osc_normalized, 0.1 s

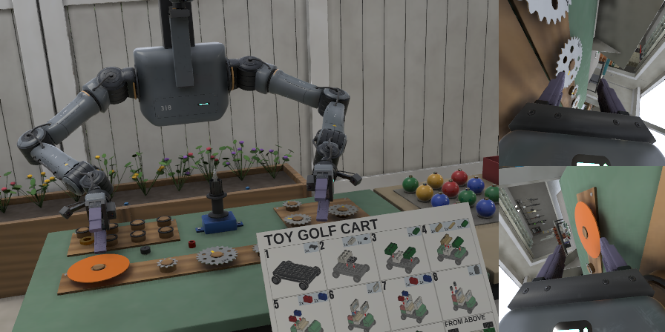R 699 -306 59, 93 0 -38, -38 0 -93, 66. L 742 265 76, 84 -39 -38, 34 -16 93, 62. Base. Camera 1991 -169 581, -94 19 -28, 21 97 -6

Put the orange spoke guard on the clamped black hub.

[0.022, -0.002, -0.024, 0.000, 0.000, 0.000, -0.40, 0.000, 0.000, 0.000, 0.000, 0.000, 0.000, -0.32, 0.000, 0.000, 0.000]
